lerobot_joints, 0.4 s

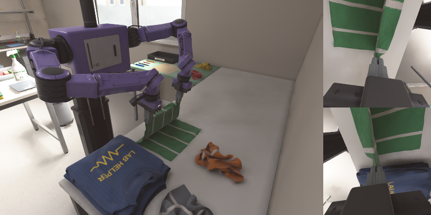R joints 84 26 84 98 -56 -102 14, 431 -37 945, -16 0 -99, 99 -1 -16, 2. L joints 108 51 55 110 -53 -86 -13, 433 220 946, -17 0 -99, -99 1 17, 2. Torso joints 819. Base. Camera 901 -549 1416, -52 69 -50, 79 61 0
{"right_j1.pos": 83.7, "right_j2.pos": 25.7, "right_j3.pos": 83.8, "right_j4.pos": 98.2, "right_j5.pos": -56.1, "right_j6.pos": -102.1, "right_j7.pos": 14.5, "right_grip.pos": 3, "left_j1.pos": 108.0, "left_j2.pos": 51.0, "left_j3.pos": 55.2, "left_j4.pos": 110.2, "left_j5.pos": -52.7, "left_j6.pos": -86.2, "left_j7.pos": -13.5, "left_grip.pos": 3, "t1.pos": 818.9, "forward.pos": 0.0, "left.pos": 0.0, "turn_left.pos": 0.0}

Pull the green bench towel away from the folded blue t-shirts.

{"right_j1.pos": 79.4, "right_j2.pos": 23.6, "right_j3.pos": 84.6, "right_j4.pos": 90.7, "right_j5.pos": -61.2, "right_j6.pos": -100.5, "right_j7.pos": 9.6, "right_grip.pos": 0, "left_j1.pos": 101.5, "left_j2.pos": 46.3, "left_j3.pos": 57.3, "left_j4.pos": 101.1, "left_j5.pos": -55.6, "left_j6.pos": -83.0, "left_j7.pos": -18.5, "left_grip.pos": 0, "t1.pos": 818.3, "forward.pos": 0.0, "left.pos": 0.0, "turn_left.pos": 0.0}
